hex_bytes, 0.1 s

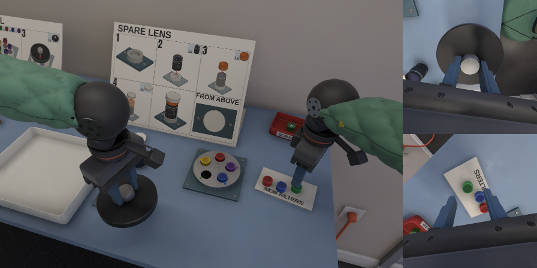R 244 510 406, 0 100 0, -64 0 -77, 50. L -149 469 326, 0 100 0, -54 0 -84, 32. Camera 585, 1 69 73, 100 -1 0

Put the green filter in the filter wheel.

8037FA82E8008008008AA800800800800800800CA7
